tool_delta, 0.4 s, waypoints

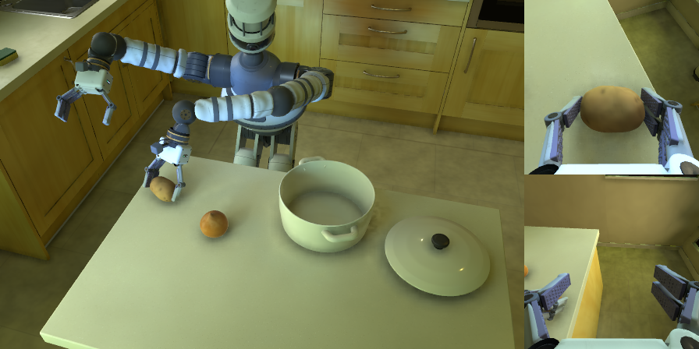R -497 727 1039, -18 56 -81, -98 0 21, 120. L -303 920 970, -33 83 -45, -81 0 59, 90. Camera 945, -2 67 75, 100 2 0

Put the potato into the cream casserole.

R500500500500500500501 L507499482500500500490
